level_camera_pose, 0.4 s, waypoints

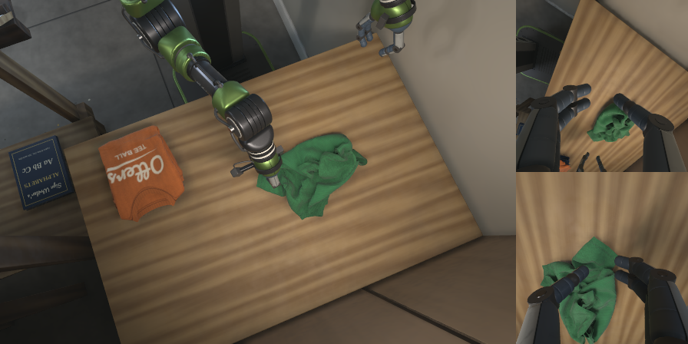R 14 862 178, 0 100 0, -50 0 86, 36, tips 0 -27 145, 12 26 146, -12 26 146. L 286 736 464, 2 100 -5, 73 -5 -69, 32, tips 0 25 146, 12 -24 147, -12 -24 146. Base. Camera 973, 0 98 19, 100 0 0
R504715295500600500450500586036t500500500i500500500m500500500 L571684366502600495573495431032t500500500i500500500m500500500 B500500500

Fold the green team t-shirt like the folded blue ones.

R504739293500600500450500586037
